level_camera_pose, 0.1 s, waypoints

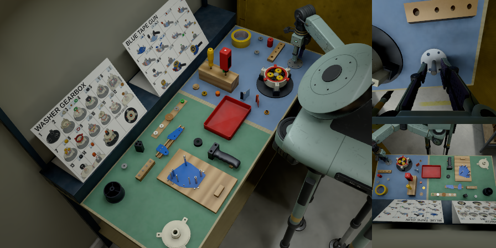R 423 1288 1332, 0 100 0, 64 0 77, 30. Base. Camera 1343, -8 80 59, 100 10 0
R606822583500600500564500577030 B500500500

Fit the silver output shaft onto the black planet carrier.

R606822583500600500563500577000
